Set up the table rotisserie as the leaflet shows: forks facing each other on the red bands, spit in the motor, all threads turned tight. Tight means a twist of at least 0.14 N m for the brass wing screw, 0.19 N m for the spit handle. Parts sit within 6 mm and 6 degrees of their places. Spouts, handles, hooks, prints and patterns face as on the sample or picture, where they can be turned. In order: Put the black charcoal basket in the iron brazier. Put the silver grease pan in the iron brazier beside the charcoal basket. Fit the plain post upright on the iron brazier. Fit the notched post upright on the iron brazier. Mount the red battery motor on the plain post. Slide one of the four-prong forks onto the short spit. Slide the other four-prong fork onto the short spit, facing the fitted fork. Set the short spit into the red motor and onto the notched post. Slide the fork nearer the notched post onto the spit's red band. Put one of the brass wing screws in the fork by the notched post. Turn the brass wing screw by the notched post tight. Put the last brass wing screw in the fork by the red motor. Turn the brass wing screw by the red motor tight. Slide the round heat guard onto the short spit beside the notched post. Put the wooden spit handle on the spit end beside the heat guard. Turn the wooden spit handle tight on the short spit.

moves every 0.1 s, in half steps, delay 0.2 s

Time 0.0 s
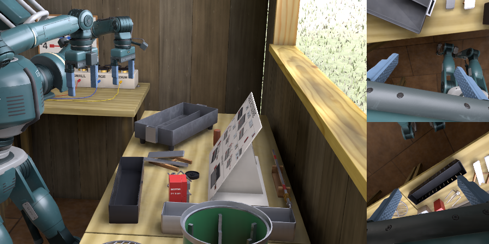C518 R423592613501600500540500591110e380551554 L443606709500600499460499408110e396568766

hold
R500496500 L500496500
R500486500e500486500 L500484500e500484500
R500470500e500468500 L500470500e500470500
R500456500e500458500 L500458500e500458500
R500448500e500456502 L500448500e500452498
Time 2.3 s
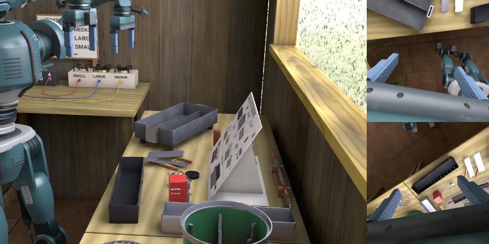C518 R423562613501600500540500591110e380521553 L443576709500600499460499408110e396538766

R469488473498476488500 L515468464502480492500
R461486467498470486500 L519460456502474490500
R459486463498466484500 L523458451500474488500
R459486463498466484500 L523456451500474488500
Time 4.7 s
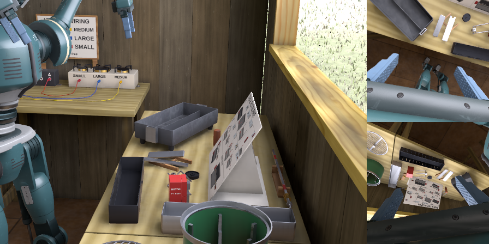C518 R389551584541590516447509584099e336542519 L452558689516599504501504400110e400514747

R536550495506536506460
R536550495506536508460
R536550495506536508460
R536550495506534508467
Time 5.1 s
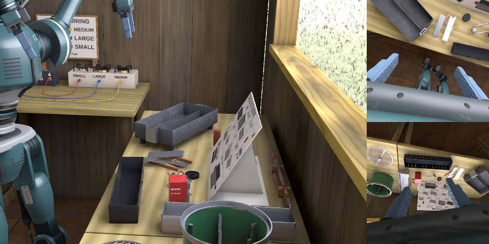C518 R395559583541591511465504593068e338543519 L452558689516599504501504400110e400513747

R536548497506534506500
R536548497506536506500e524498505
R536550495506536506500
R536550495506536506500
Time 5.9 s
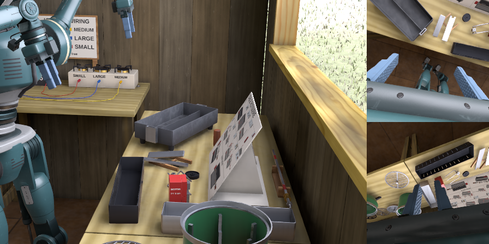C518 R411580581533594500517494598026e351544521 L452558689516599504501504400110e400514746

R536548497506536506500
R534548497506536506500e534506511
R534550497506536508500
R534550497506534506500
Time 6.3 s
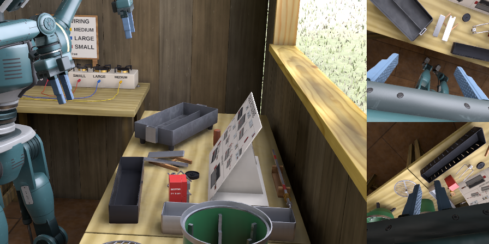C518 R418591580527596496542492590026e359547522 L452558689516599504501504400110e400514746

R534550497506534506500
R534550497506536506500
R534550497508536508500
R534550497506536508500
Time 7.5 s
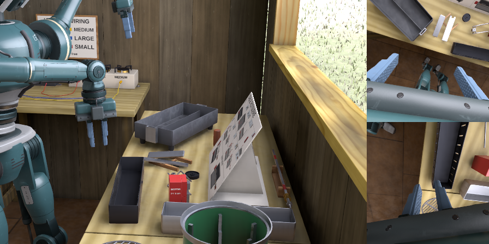C518 R442624578506600496596495529026e380559532 L452558689516599504501504400110e400513746

R526540499506528504500
R518528498504520504500
R510514498502510502500
R504504500500504500500
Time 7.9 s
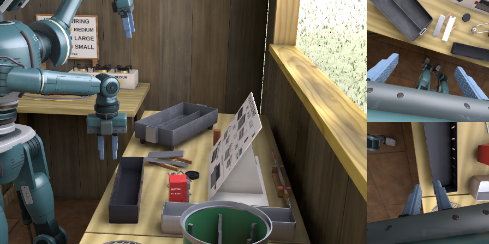C518 R448633577501600500600499506026e386565536 L452558689516599504501504400110e400514746

hold
hold
R500510514
R499522530
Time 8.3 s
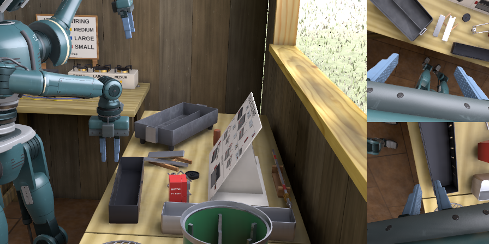C518 R449634577500600500600500503026e387566537 L452558689516599504501504400110e400514746

R499536548
R501544560
R500550566500500498500
R500548564
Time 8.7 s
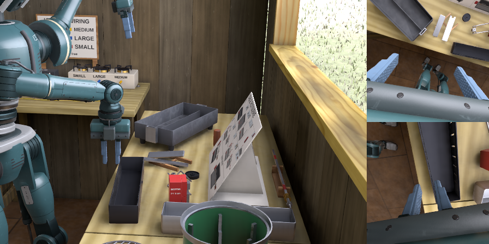C518 R449640584500600500600500503026e390568540 L452558689516599504501504400110e400514746

R501550556
R501550546
R499548526
R500546510
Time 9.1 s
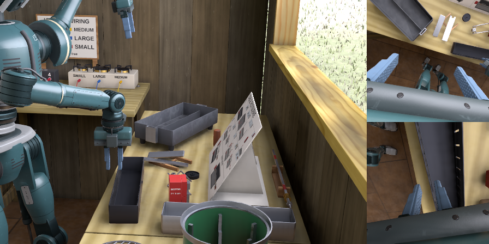C518 R449649596501600500600499503026e396574547 L452558689516599504501504400110e400514746

R500544498
R500542500
R500526500
hold
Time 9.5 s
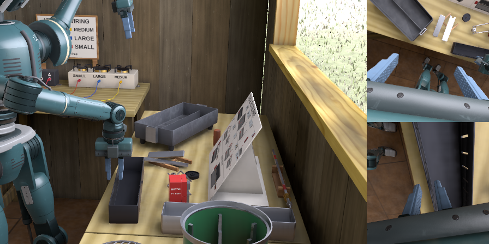C518 R449660599501600500600499503026e397580551 L452558689516599504501504400110e400514746

hold
R500500500500500500474
hold
R500500500
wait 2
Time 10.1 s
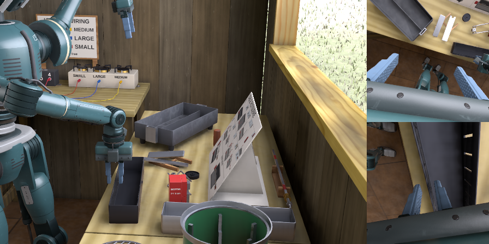C518 R449662599501600500600499503026e397582551 L452558689516599504501504400110e400514746

hold
hold
hold
hold
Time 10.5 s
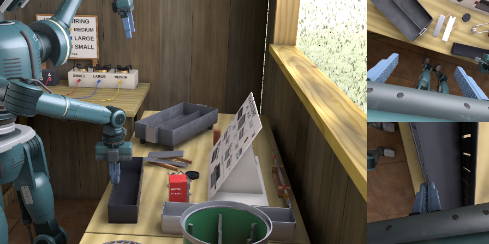C518 R449662599501600500600499503003e397582551 L452558689516599504501504400110e400514746

hold
R500482500
R500462500
R504430500
R502404500
R502390500e496434486
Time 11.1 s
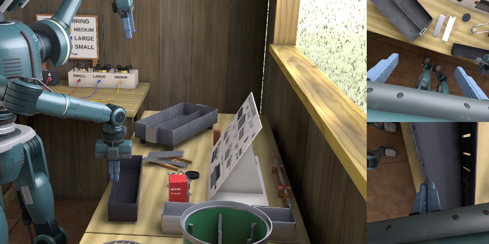C518 R449659599500600500600500503002e397580551 L452558689516599504501504400110e400514746

R502390500
R502392500
R502396500
R500414498
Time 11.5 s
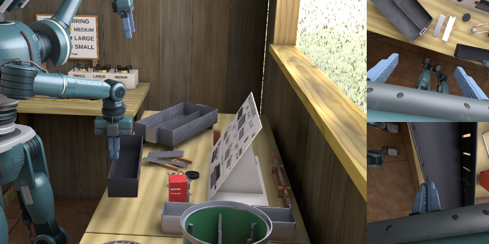C518 R449639599500600500600500503002e396568548 L452558689516599504501504400110e400514746

R500436498
R500466500
hold
hold
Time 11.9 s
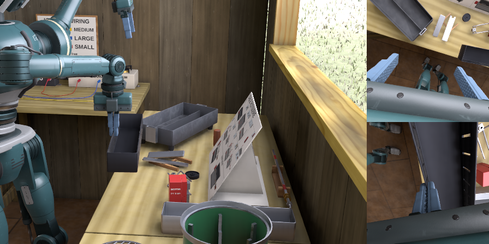C518 R449621599500600500600500503002e395559547 L452558689516599504501504400110e400514746

hold
R500496500
hold
B500503501
R500496500500502496500 B501506503
B501510505
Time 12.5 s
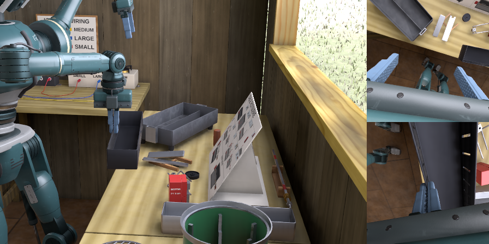C518 R449620599500600500600500503002e395559547 L452558689516599504501504400110e400514746

R502496502 B501512506
B501515507
B502518508
B502521510
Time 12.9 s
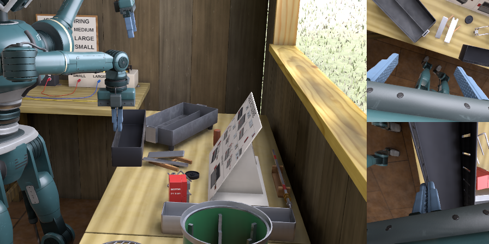C518 R452620604501600500600499504002e398559551 L454558694516599504502504400110e400514750

B502524512
B502527513
B502529513
B503531514
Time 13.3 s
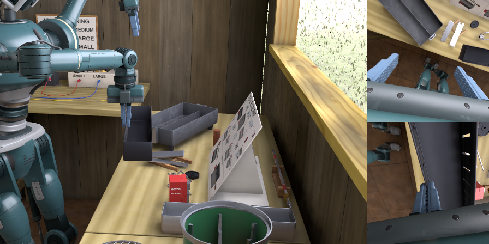C518 R458620616501600500600499507002e405559560 L456558706516599505505504400110e401514759

B503532516
B503534517
B503536517
B503538517
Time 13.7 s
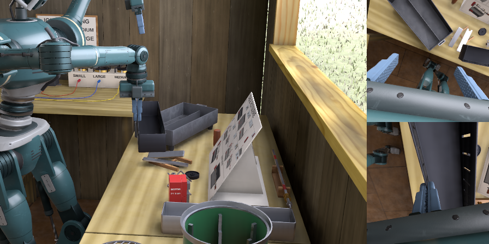C518 R465620633501600500599499511002e414559574 L460558723515599506510504401110e403514773

B503539518
B503540519
B503540519
B503540519
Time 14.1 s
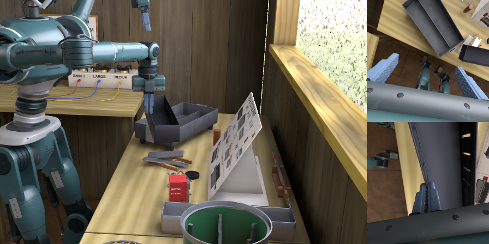C518 R473620654501600500599499516002e426559592 L464558743515599506515504401110e404514790

B503540519
B503540519
B503540519
B503539519
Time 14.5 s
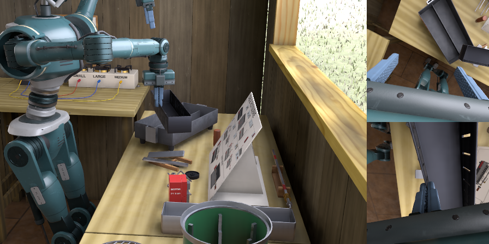C518 R481620676501600500598499522002e436559612 L466558765515599507521504402110e403514809

B503539519
B503538518
B503536517
B503534516
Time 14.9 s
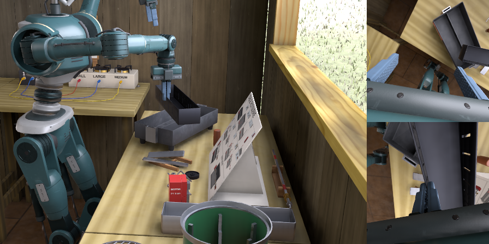C518 R486620696501600500596499527002e446559632 L467558784514599508525504403110e402514827

B503532515
B503530514
B503528513
B502526513
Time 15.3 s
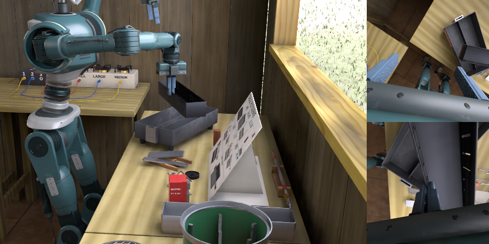C518 R491620719501600500595499532002e454559651 L467558805514599509531504405110e400514843

B502523511
B502521510
B502518508
B501515507
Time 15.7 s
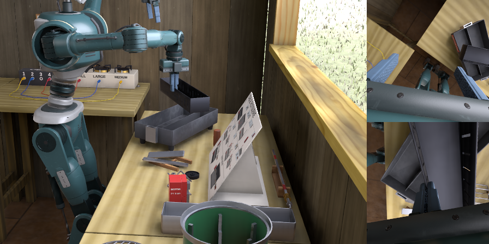C518 R493620733501600500594499535002e459559665 L466558819514599509534504406110e398514855

B501512506
B501509504
B500505503
hold
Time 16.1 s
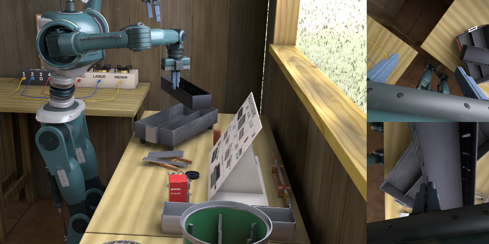C518 R494620742501600500593499537002e462559673 L466558827513599509536504407110e397514862

hold
hold
hold
hold
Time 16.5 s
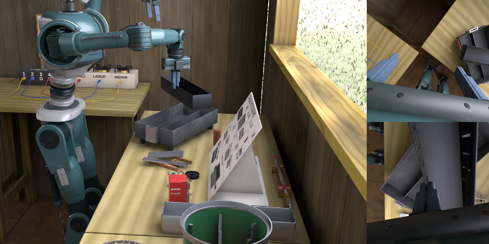C518 R494620743501600500593499537002e462559675 L465558828513599509536504407110e396514863

hold
hold
R502500500500508498500
R504506500500516498500
R506512498500526498500
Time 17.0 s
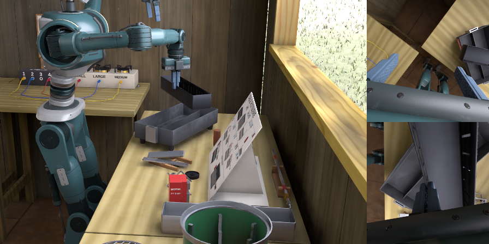C518 R494620743501600500593499537002e462559675 L465558828513599509536504407110e396514863

R506516498500532498500
R506518498500536500500
R506518498500536500500
R506516500502536498500
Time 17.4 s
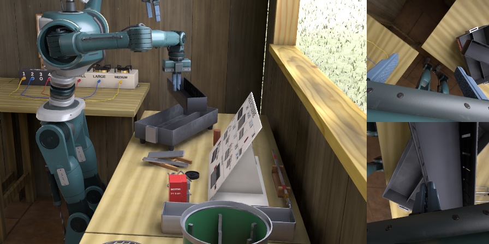C518 R496623742502600500598498520002e462560675 L465558828513599509536504407110e396514863

R504516500502534498500
R504516500500534498500
R506516498498536498500
R506516500500536498500
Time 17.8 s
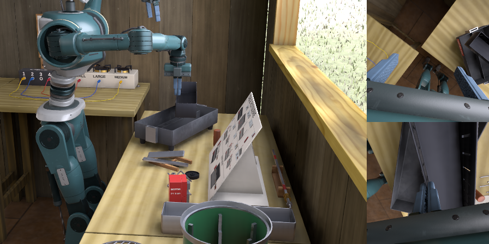C518 R497627742501600500600499493002e463562676 L465558828513599509536504407110e396514863

R506516500500536498500
R506516502500536498500
R506514502500534496500
R506510502500528496500
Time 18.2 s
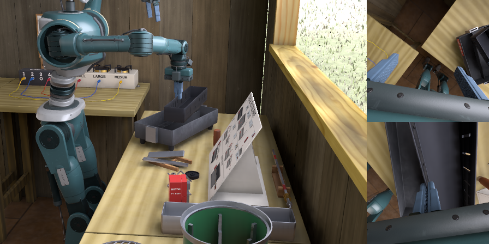C518 R498631742501600500594499467002e463564677 L466558828513599509536504407110e396514863

R504506500500520498500
R502502500500510498500
hold
R500496500498500498500
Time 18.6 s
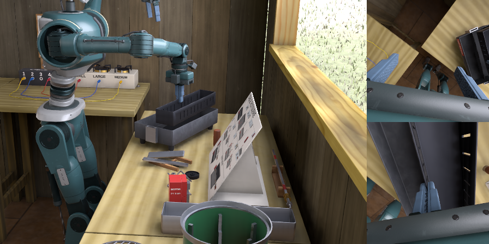C518 R499634742503600500585498447002e463566677 L465558828513599509536504407110e396514863

hold
hold
R500508502
R500520502498500498500
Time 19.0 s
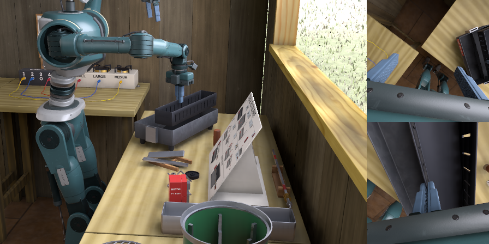C518 R499635743503600500584497446002e463566678 L465558828513599509536504407110e396514863

R498520502
R500512500
R500508500
R500508500
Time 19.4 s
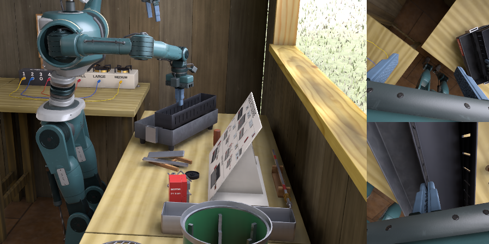C518 R499638743503600499584497446002e464568678 L466558828513599509536504407110e396514863

hold
hold
R500496500
hold
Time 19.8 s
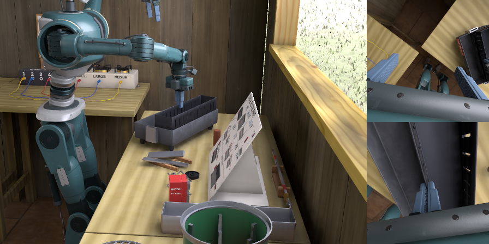C518 R499641743503600499584497446002e464569679 L465558828513599509536504407110e396514863

R500498500
R500512500
R500526500
R500534498e502510508
R500534498
R500534500
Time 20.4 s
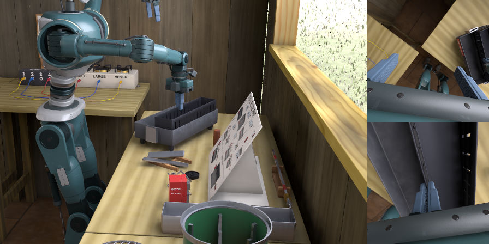C518 R499644743503600499584497446002e464571679 L465558828513599509536504407110e396514863

R500532500
R500524500
R500514498498500496500
hold
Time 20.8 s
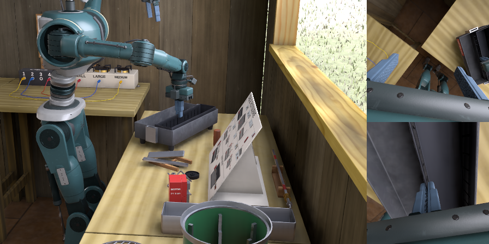C518 R500652743503600499584497446002e464574680 L465558828513599509536504407110e396513863

R500500500
R500498502502500498500
hold
R500502500502500500513
hold
